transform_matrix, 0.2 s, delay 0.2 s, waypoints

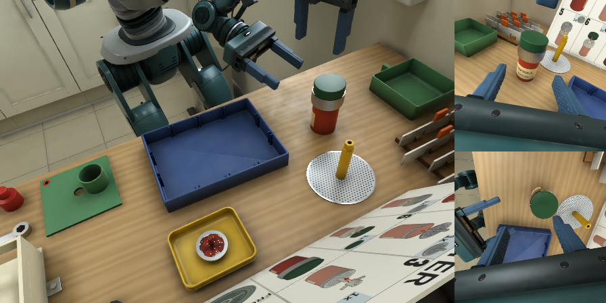R 525 45 192, 1 0 -100, 100 4 1, 68. L 459 36 97, 94 14 -30, 14 -99 -1, 72. Camera 833 -381 496, -55 37 -75, 64 76 -10
right matrix: -0.043 0.999 0.008 0.525 0.999 0.043 0.004 0.045 0.003 0.008 -1.000 0.192; gripper: 0.068
left matrix: 0.302 0.144 0.942 0.459 0.038 -0.990 0.139 0.036 0.953 -0.007 -0.304 0.097; gripper: 0.072

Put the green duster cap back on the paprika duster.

done
